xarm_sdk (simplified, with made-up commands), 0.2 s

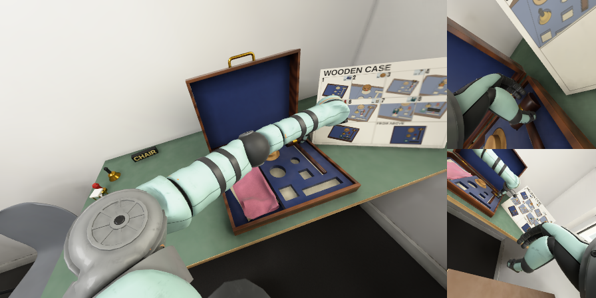R 491 -280 198, 18 15 -97, 74 63 24, 36, tips 13 15 105, 18 64 105, 4 64 105. L 715 248 48, -10 8 -99, -47 -88 -2, 38, tips 13 -13 105, 18 -64 105, 3 -64 105. Base. Head 46 33. Camera 186 62 507, 43 60 -67, 70 -69 -18
right.set_servo_cartesian([490.7, -279.8, 197.5, 166.4, 0.0, 130.5])
right.set_gripper_position(378)
right.move_thumb(12.7, 15.1, 104.6)
right.move_index(17.8, 63.5, 105.3)
right.move_middle(3.6, 63.7, 105.3)
left.set_servo_cartesian([714.7, 247.9, 48.4, -179.0, 7.2, -28.1])
left.set_gripper_position(403)
left.move_thumb(12.5, -13.2, 104.7)
left.move_index(18.0, -63.9, 105.5)
left.move_middle(3.1, -64.1, 105.1)
base.move(0.0, 0.0, 0.0)
head.move(46.0, 33.2)

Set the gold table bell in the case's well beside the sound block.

right.set_servo_cartesian([520.5, -244.6, 185.8, 169.2, 0.7, 131.8])
right.set_gripper_position(381)
right.move_thumb(12.9, 14.9, 104.6)
right.move_index(17.8, 63.6, 105.3)
right.move_middle(3.6, 63.8, 105.3)
left.set_servo_cartesian([714.6, 247.9, 57.2, -179.0, 7.3, -28.1])
left.set_gripper_position(518)
left.move_thumb(12.6, -7.7, 104.7)
left.move_index(17.9, -69.8, 105.4)
left.move_middle(3.1, -69.1, 105.1)
base.move(-0.1, 0.0, 0.0)
head.move(45.9, 33.2)
